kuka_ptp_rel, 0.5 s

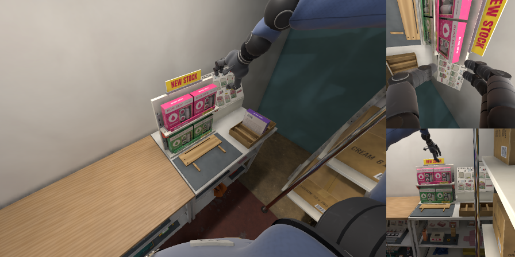R joints 134 58 -123 128 -61 -14 131, 760 -310 1404, 64 8 -77, 69 40 61, 60, tips 0 -42 176, 15 40 178, -15 40 178. Torso joints 928. Base. Camera 135 -25 1744, 68 -14 -72, -20 -98 0

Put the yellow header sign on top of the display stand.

END
